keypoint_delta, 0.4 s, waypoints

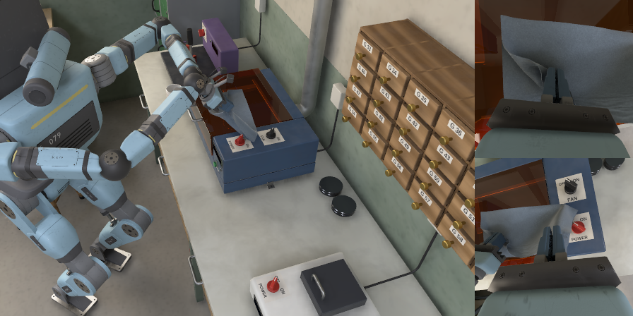R -26 1015 1344, 68 71 20, 28 0 -96, 3. L -56 1130 1542, 67 74 7, 10 0 -99, 2. Camera 2205, 1 69 72, 100 -1 0

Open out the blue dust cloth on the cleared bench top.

R501500500498501505500501497 L501505501497502502499502494
